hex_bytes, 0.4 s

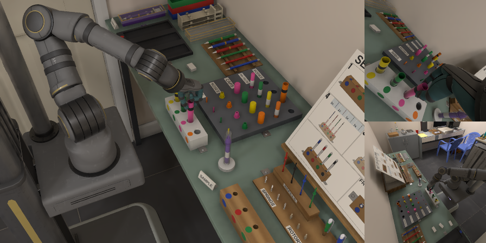R -5 781 814, 0 100 1, 92 0 38, 6, tips 13 25 105, 13 51 106, 5 37 57. Base. Camera 872, -3 72 69, 100 4 0

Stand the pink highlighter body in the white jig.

800800800800800800FFF800800800800800800800800800800800800
